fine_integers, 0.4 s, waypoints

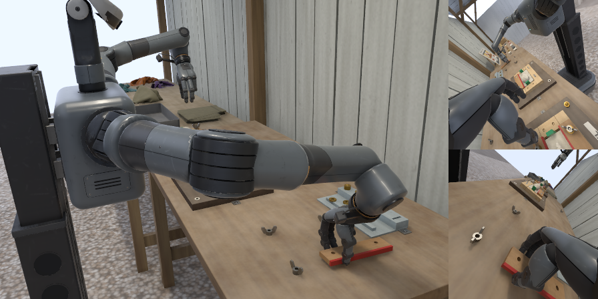R 507 -347 23, -1 0 -100, 2 100 0, 40, tips 16 15 124, 26 71 124, 6 71 125, -14 42 57. L 417 538 242, 0 0 -100, 0 100 0, 71, tips 16 -3 123, 27 -90 125, 6 -90 125, -13 -40 66. Base. Camera 23 -981 542, 32 89 -32, 93 -36 -6
50701,-34681,2304,-339,-31358,-27,3951,1581,1515,12353,2572,7099,12443,560,7134,12453,-1350,4230,5685,41656,53849,24220,-48,31370,7,7067,1648,-302,12345,2749,-8990,12505,560,-9048,12467,-1308,-3989,6643,0,0,0

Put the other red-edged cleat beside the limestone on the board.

46652,-22005,7334,6023,-30793,41,2475,2036,5516,11134,2378,5061,11847,560,5170,11716,-1327,4151,5728,41614,53902,24206,-47,31363,-1,7114,1637,-302,12340,2766,-8968,12507,560,-8986,12510,-1328,-4030,6596,4,0,2
